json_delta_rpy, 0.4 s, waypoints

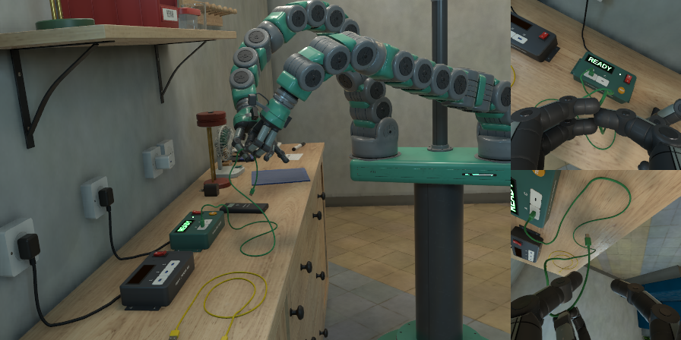R 695 -380 991, 56 37 -74, -72 66 -22, 67, tips 0 -24 146, 12 96 134, -12 24 147. L 783 -358 1021, 28 -56 -78, -78 -60 15, 0, tips 0 7 129, 12 -4 130, -12 -5 130. Camera 1986 240 1279, -88 -42 -22, -42 91 -8

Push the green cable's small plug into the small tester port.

{"right": {"position": {"x": 0.0, "y": 0.1, "z": -0.1}, "thumb": {"thumb_x": 0.0, "thumb_y": 0.2, "thumb_z": 0.0}, "index": {"index_x": 0.0, "index_y": 0.0, "index_z": -0.1}, "middle": {"middle_x": 0.0, "middle_y": 0.4, "middle_z": -0.5}}, "left": {"position": {"x": -16.8, "y": 18.8, "z": 4.3}, "rotation": {"roll": 5.4, "pitch": 5.0, "yaw": 21.5}, "thumb": {"thumb_x": 0.0, "thumb_y": -1.0, "thumb_z": -0.6}, "index": {"index_x": 0.0, "index_y": 1.2, "index_z": -0.7}, "middle": {"middle_x": 0.0, "middle_y": 0.5, "middle_z": 0.1}}}
